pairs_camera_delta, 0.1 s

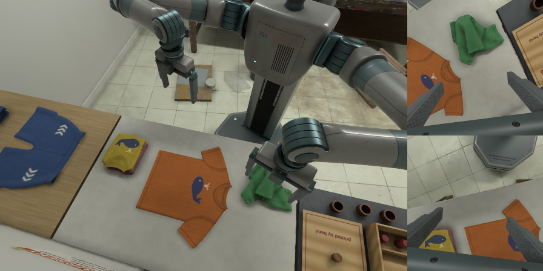R -91 -168 812, 2 52 85, 81 50 -32, 128. L 193 144 625, 2 52 85, 81 50 -32, 128. Base. Camera 875, -2 -52 -85

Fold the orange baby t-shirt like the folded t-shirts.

R: position x=-1 y=+0 z=+0 | L: position x=-1 y=+0 z=+0 | base forward=+6 left=-25 turn_left=+1.7
